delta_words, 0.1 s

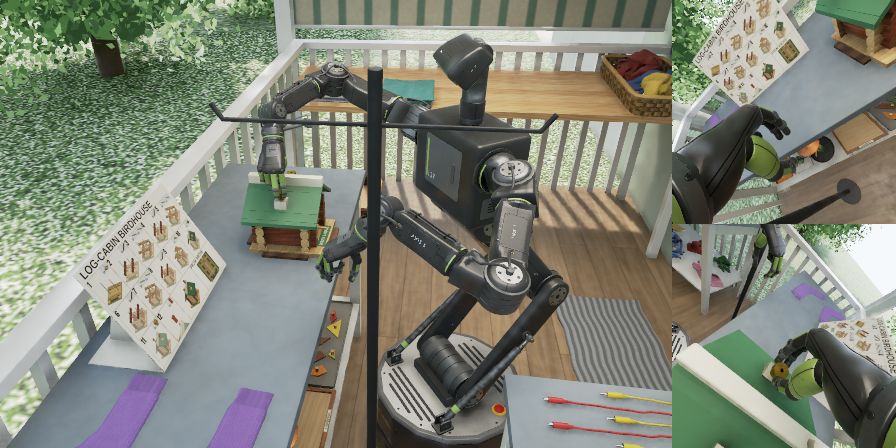R -179 743 1386, 1 100 0, -1 0 -100, 18, tips 15 30 124, 25 62 126, 7 64 125, -10 41 56, -22 42 51. L -11 811 1067, -1 100 -4, 99 1 -16, 37, tips 15 -21 124, 24 -73 125, 7 -73 125, -10 -40 66, -21 -39 60. Base. Camera 942, -1 53 85, 100 3 0

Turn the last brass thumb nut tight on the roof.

R right 1 near 1 tipnear 1 cw 20 close 15t501519494i498489497m499490496r500501499l501499500 L right 0 close 1t500500500i500500500r500500499l500500500
